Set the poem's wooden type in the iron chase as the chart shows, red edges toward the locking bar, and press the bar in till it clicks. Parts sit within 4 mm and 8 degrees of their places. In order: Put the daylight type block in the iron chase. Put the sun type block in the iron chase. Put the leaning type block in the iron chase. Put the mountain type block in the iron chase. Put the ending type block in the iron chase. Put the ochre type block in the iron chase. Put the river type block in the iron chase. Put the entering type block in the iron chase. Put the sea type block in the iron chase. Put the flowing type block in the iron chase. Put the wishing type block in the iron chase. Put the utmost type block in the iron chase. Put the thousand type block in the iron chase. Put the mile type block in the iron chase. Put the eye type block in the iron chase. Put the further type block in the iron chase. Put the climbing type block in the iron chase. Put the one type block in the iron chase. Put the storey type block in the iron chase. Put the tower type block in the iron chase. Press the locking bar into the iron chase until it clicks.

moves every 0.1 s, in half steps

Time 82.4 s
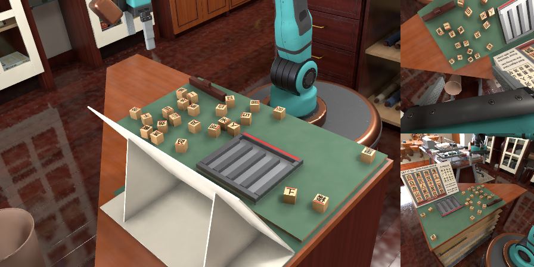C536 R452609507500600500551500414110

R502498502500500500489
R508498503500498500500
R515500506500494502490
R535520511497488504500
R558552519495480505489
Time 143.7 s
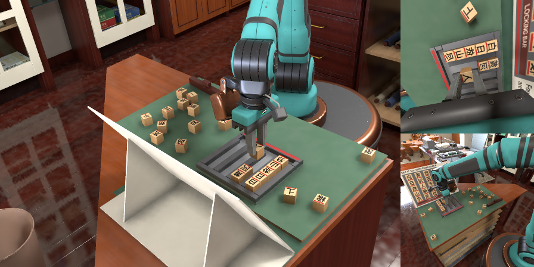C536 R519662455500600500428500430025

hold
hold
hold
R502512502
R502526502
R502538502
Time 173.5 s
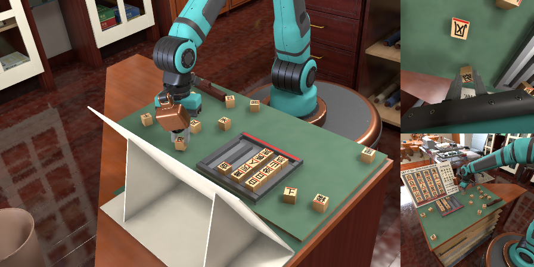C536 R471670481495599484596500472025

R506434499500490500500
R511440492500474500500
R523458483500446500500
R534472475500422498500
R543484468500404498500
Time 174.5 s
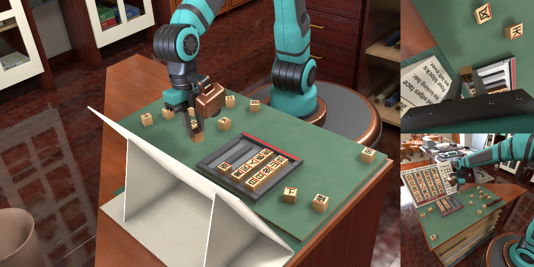C536 R483659472510599486581500559025

R548498465500392498500
R548498467500392498500
R546496467500392498500
R548498467500394500500
R548496467500394500500
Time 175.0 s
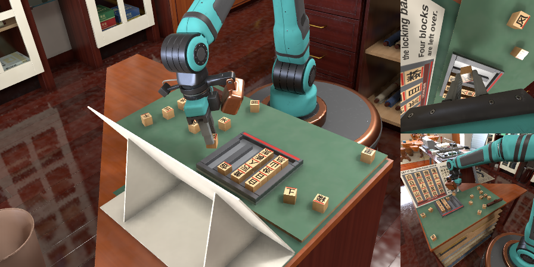C536 R493659464517599499510500599025

R548498467500394500500
R546502465500394500500
R546506467500398500500
R538512474500416498500
R527514482500440498500
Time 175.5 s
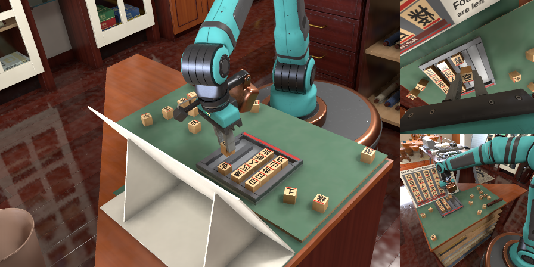C536 R502660457514599510441500581025

R515512492500466500500
hold
hold
hold
hold
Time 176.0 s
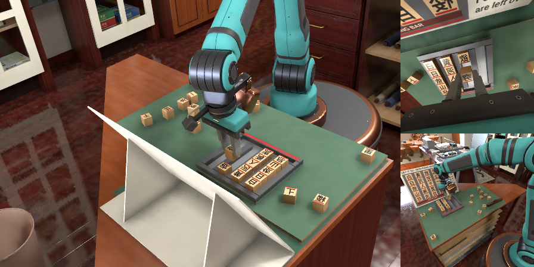C536 R504662456512599512430500571025

R500512500
R500526500
R500538500
R498538500
R498532500
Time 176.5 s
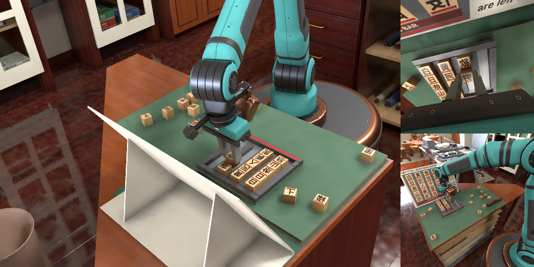C536 R504668455512599512430500571025

R498526500
R500516500
R500508500500500500515
R500502502500500500511
R500498502
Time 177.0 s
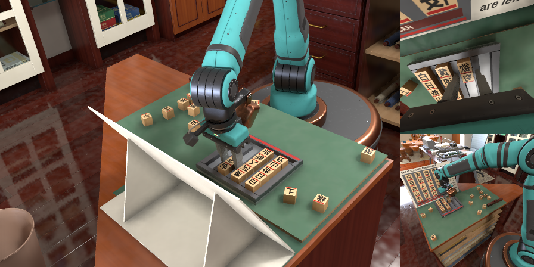C536 R504671455512598512430500571036

hold
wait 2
R500484502
R499472504498502500500
R490458515498510500500
R475454531498524502500
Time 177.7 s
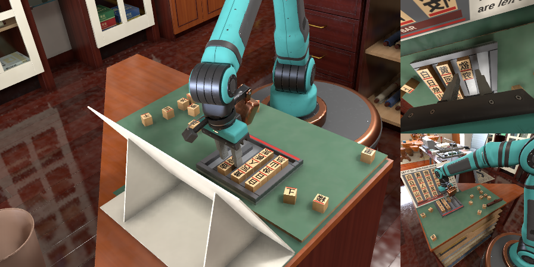C536 R503668455512599512431500572036

R444462558497548504500
R418476586497572506500
R399488606497590508500
R393492613496596510500
R393496615498598510500
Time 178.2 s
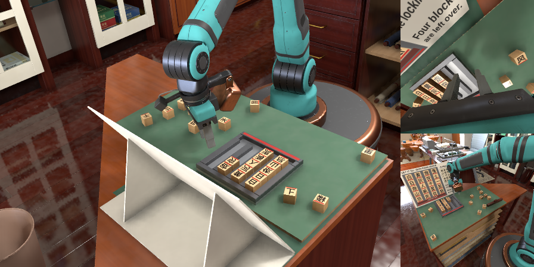C536 R488664471512599504472500596036

R393496615498598510500
R391496615500598510500
R391498615502598510500
R391498615504598511500
R391498617505598509500
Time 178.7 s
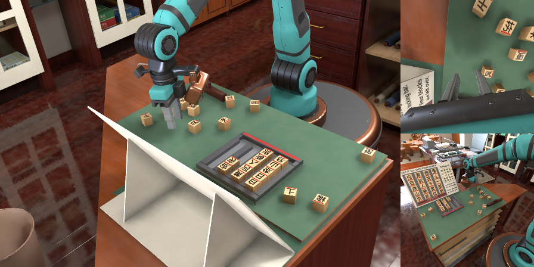C536 R466664494506600498540500592036

R391500617507598509500
R394504611507594507500
R413510592507576507500
R437514565505554505500
R466510537503530505500
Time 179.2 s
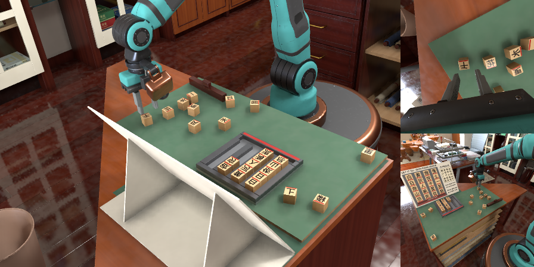C536 R447665513501600499583499555036

R485504518502514502500
R497500506
hold
hold
hold
R500514500
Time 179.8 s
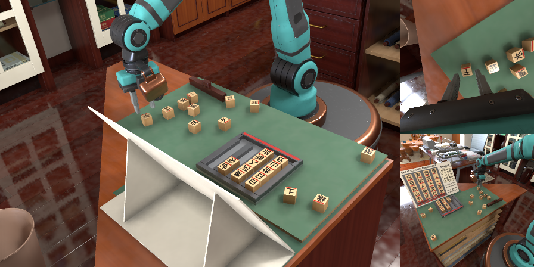C536 R444666516500600500588500547036

R500528498
R500538498
R500536500
R500524500
R502514502
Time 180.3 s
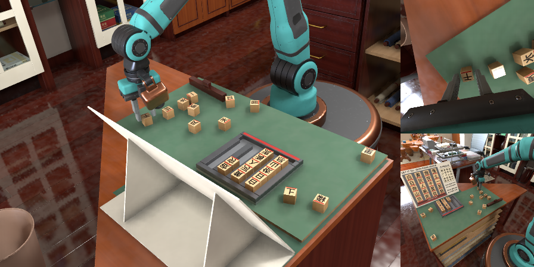C536 R444673516500600500588500547036

hold
R502500502
hold
R500498500500500500464
hold
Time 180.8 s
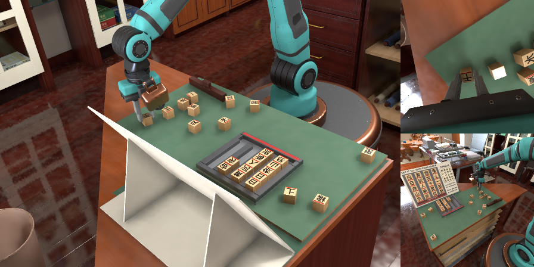C536 R444673516500600500588500547025

hold
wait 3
R502486502
R502472502
R502452502
R504438499500502500500
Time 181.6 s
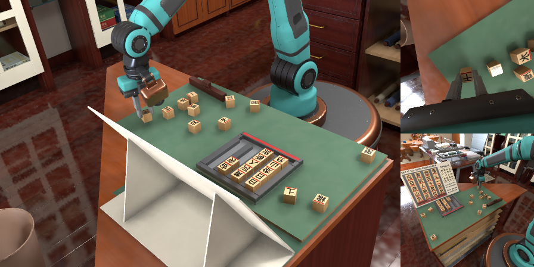C536 R444669516500600500588500547025

R514436490500508500500
R530442476500516500500
R561458449500534500500
R589472425500550500500
R610484406500562500500
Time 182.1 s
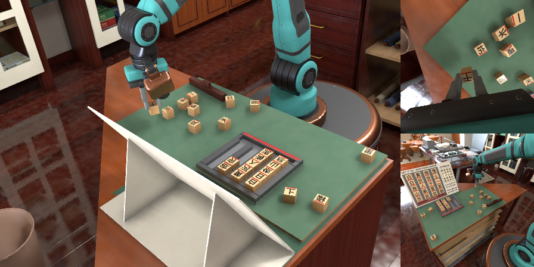C536 R454660507500600501596500528025

R619492399500566500500
R621496399498566500500
R621498399498566500500
R621498399498568500500
R623498398498568500500
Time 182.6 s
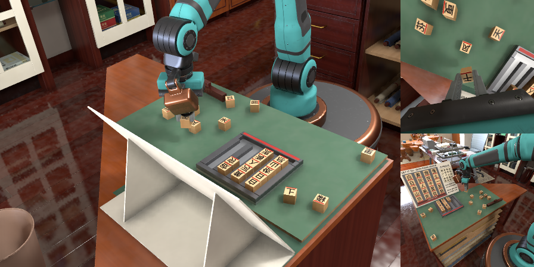C536 R475659489499600501599501486025

R623498398498568498500
R621498397498568498500
R621502399498568498500
R616508403498566500500
R595514422498554500500
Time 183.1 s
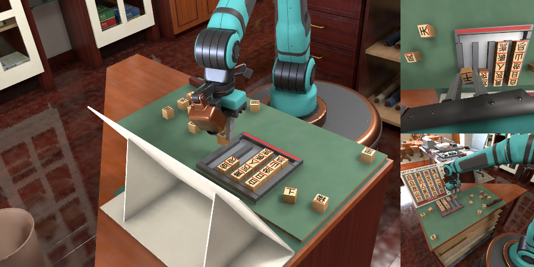C536 R502660466500600501579501438025

R570516442498538500500
R539512470498522498500
hold
R506500499
hold
hold
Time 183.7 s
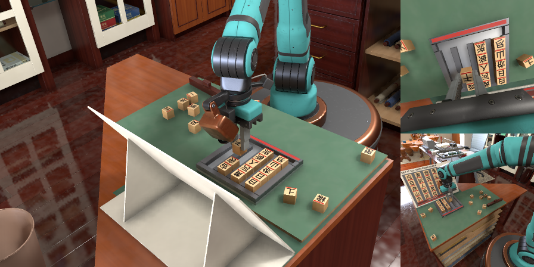C536 R509662460501600500570500428025

hold
R500512502
R500526502500498502500
R498538500
R498538500
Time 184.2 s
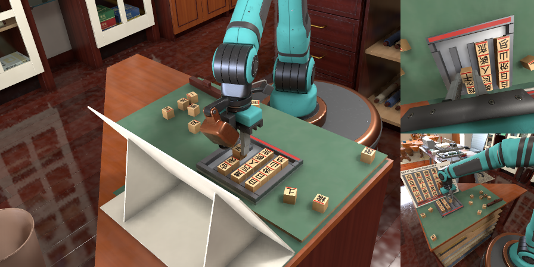C536 R509667460500600500570500429025

R498532500
R498526500
R498516500
R500508500500500500515
R500500502500500500511
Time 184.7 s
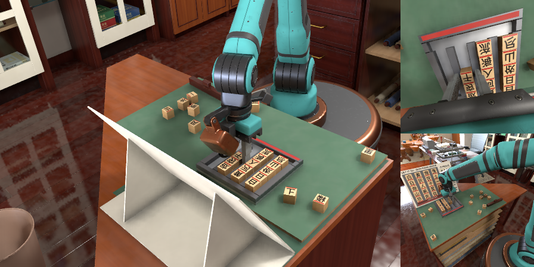C536 R508672459500600500570500429040

R500498502
hold
hold
hold
R502484502
R504472503
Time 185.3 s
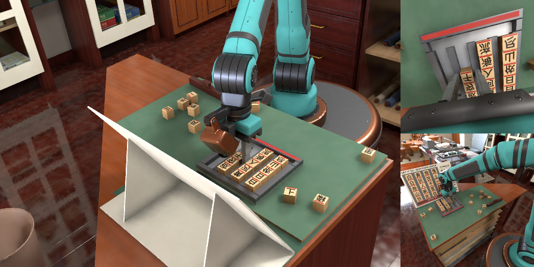C536 R508671459500600500570500429036

R516458502
R536454502500498500500
R573462499
R608474498500496500500
R632486498500494500500
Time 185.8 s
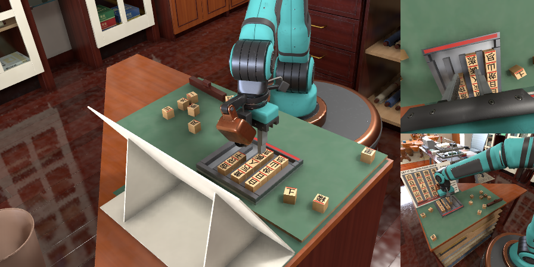C536 R520664459500600500571501430036

R642492500
R644496500498494498500
R644498498498494498500
R644496498500494498500
R644496498500494498500
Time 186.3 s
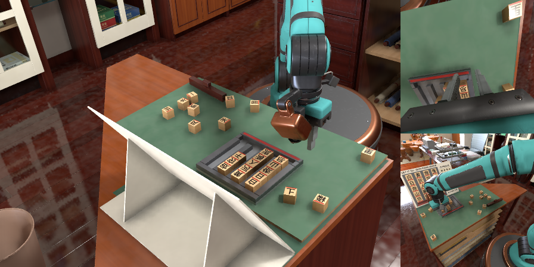C536 R550663458499600500574501433036

R644498498
R646498498500494498500
R646502498
R640504497500494498500
R613510499
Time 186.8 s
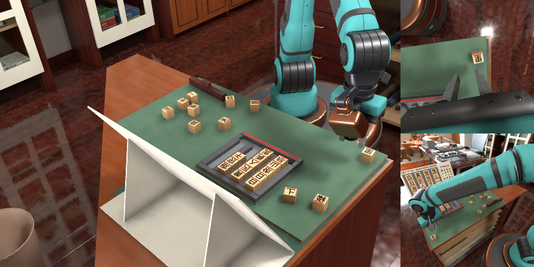C536 R579664458500600501577501436036

R583514501
R546510501
hold
hold
R502498500498500500500
hold
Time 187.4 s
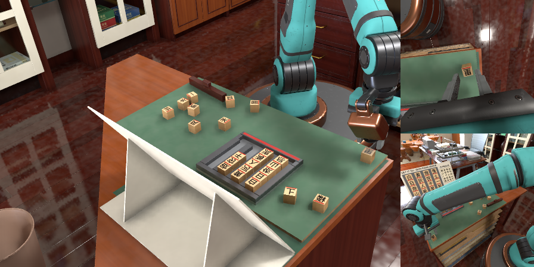C536 R587666458500600501577500437036

hold
hold
R500512502500498500500
R500528502
R500538502
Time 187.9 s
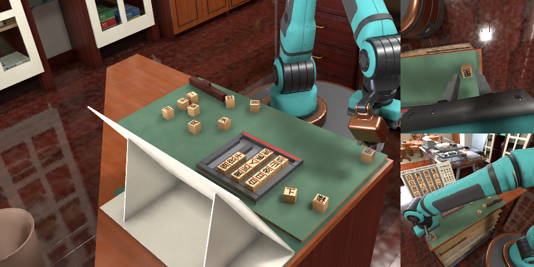C536 R587669457500600500578500437036

R500536502
R500524502
R500514502
hold
hold
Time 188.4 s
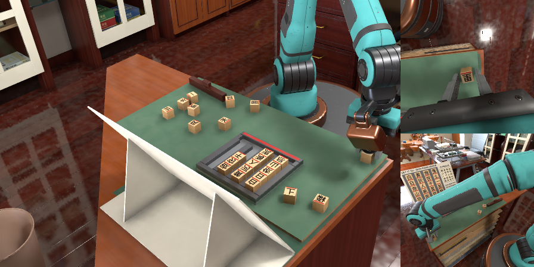C536 R586673457500600500578500437036

hold
R502498502500500500464
hold
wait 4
R500486502
R500472502
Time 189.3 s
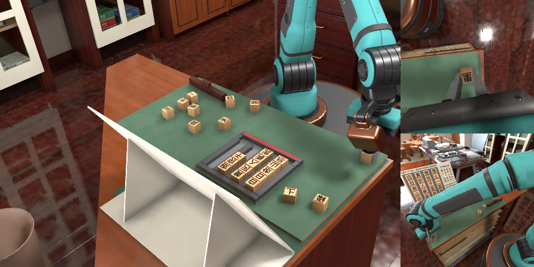C536 R587673457500600500578500437025

R500452502
R498438502
R483436503
R463440506500502500500
R422456510500504500500
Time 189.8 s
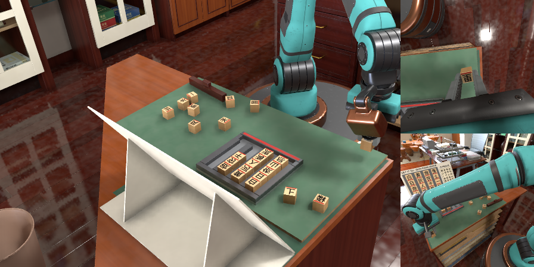C536 R584663458500600500578500437025

R384472514500506500500
R356486516500506500500
R345492519500508502500
R341494518500508502500
R341496520500508502500
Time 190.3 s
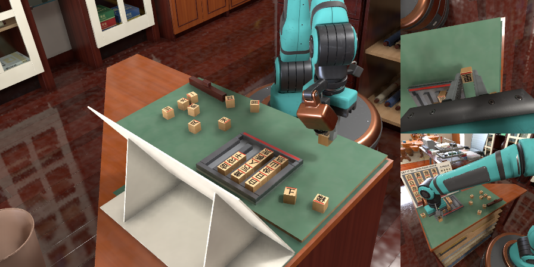C536 R557659460501600500575499434025

R341498520500506502500
R341498520500506502500
R343502518500506502500
R348506517500508502500
R376512515
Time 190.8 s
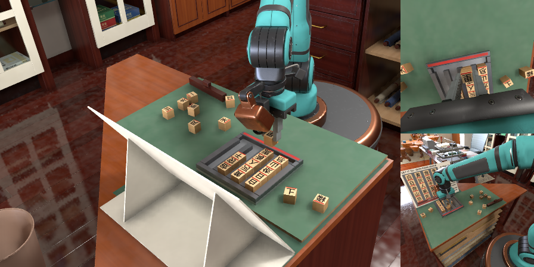C536 R525660463501600500571499430025

R409516512
R450512508
R477506505
hold
R500498502
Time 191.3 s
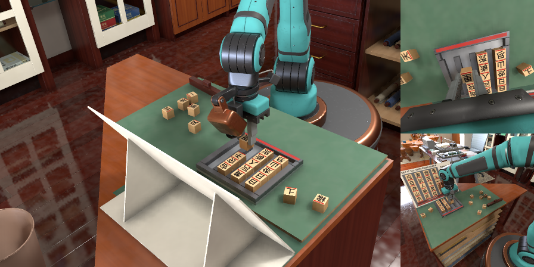C536 R514662465500600500570500429025

hold
hold
R500512502500502500500
R500526502
R500538500
R498538500
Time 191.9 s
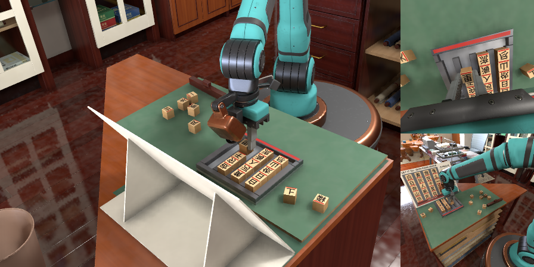C536 R513667465501600500570500428025

R498534500
R498526500
R498516500
R500508500500500500514
R500502502500500500511
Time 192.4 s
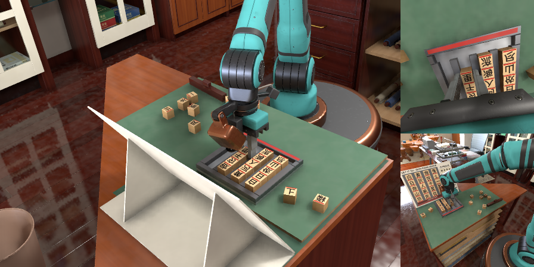C536 R513671464501600500570500428028

hold
hold
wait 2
R500484502
R499470504
R499458518500494502500
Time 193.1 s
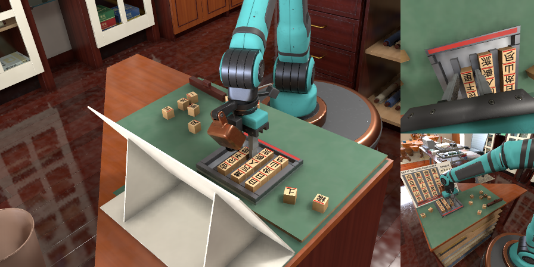C536 R513670464501600500570500428036

R498454538500486502500
R494462576500472500500
R491472610500460500500
R487484636500452500500
R488492646500448500500
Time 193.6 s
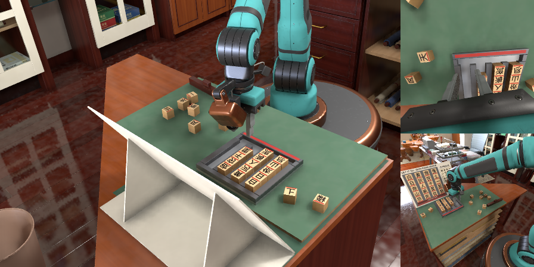C536 R511664479500600500582500443036

R487496648500448500500
R487498648500448500500
R487498650500448500500
R487498650502448500500
R487502650502446500500
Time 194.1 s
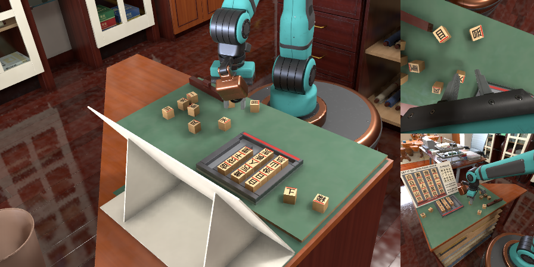C536 R508663509500600499597499477036

R488506644502448500500
R490510618502458500500
R493512584502470500500
R495510546
R499506522
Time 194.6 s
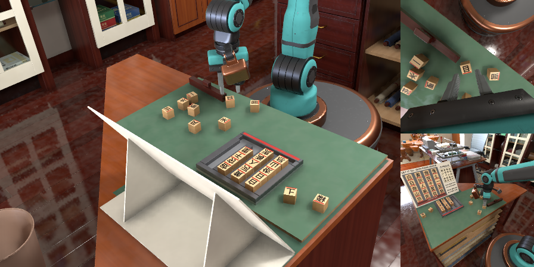C536 R507665531501600500600499504036

hold
hold
hold
hold
R500514500
R500528500
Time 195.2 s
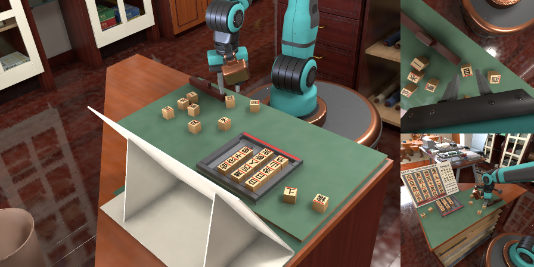C536 R506666532500600500600500506036

R500538500
R500536500
R500526500
R500516500
R500506500
